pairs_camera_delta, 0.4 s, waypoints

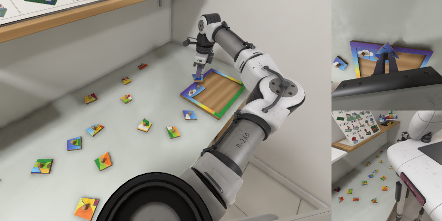R 160 -176 707, 0 63 78, 38 -72 59, 11. Base. Camera 507, 0 -63 -77

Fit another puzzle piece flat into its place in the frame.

position x=+10 y=+2 z=+0 rotation rx=+0.0 ry=-11.0 rz=-13.4 grip=-11 | base forward=+0 left=+0 turn_left=+0.0
